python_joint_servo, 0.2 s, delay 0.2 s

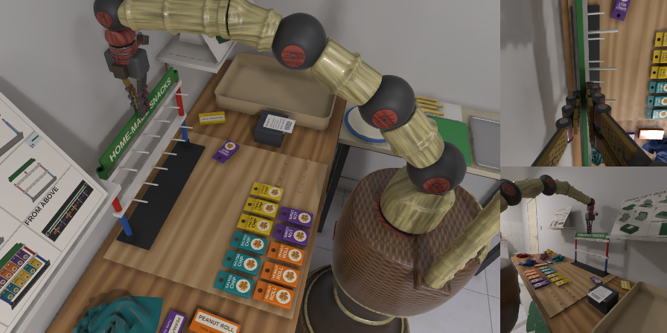R joints 0 46 6 43 -1 84 -89, 818 -5 1164, 0 -1 -100, -100 2 0, 7. Torso joints 255. Base. Camera 321 667 1832, 16 -63 -76, -96 -28 2
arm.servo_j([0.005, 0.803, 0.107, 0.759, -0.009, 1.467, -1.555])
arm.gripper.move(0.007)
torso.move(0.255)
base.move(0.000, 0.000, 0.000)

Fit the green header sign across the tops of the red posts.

arm.servo_j([0.004, 0.801, 0.114, 0.768, -0.009, 1.454, -1.556])
arm.gripper.move(0.000)
